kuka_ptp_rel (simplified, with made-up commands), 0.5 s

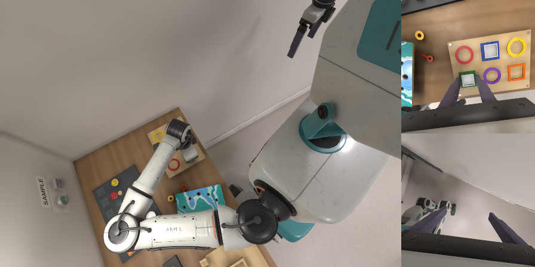R joints 14 108 7 119 -63 100 -150, 308 -404 223, 0 0 -100, 0 -100 0, 128. L joints 85 53 -91 124 -96 88 -34, 367 198 28, 0 0 -100, 96 -27 0, 46. Torso joints 315. Base. Camera 122 301 835, 32 -24 -92, -71 -70 -6

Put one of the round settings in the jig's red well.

R: PTP_REL {A1 0.08, A2 -0.05, A3 -0.07, A4 0.11, A5 -0.05, A6 -0.01, A7 0.08}
L: PTP_REL {A1 3.58, A2 1.24, A3 0.69, A4 0.75, A5 3.80, A6 1.68, A7 -3.13}
